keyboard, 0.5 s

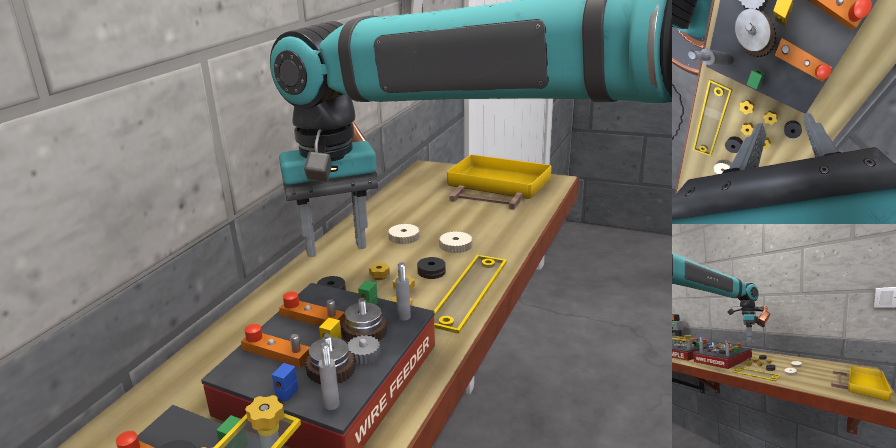R -33 356 714, 0 100 0, -99 0 -15, 53. Camera 1350, -4 42 91, 100 9 0

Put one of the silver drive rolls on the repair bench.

> d23 f14 s90 q41
